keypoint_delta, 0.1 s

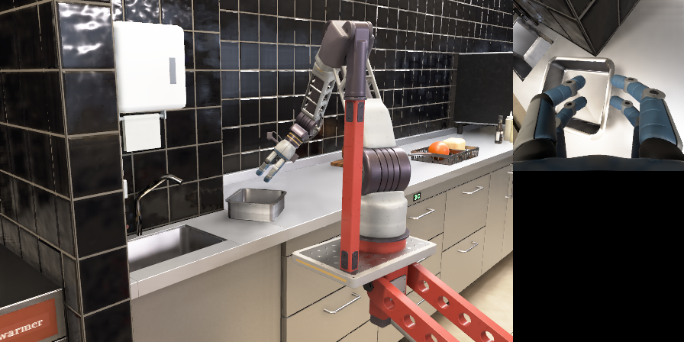R 24 368 1675, -65 75 -14, 8 25 97, 36, tips 18 -26 146, 18 26 146, -18 26 146, -18 -27 146. Base. Camera 1337, 0 21 98, 100 1 0

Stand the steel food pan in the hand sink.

R485540502500501507500498498t500500500i500500500m500500500r500501500 B500500500
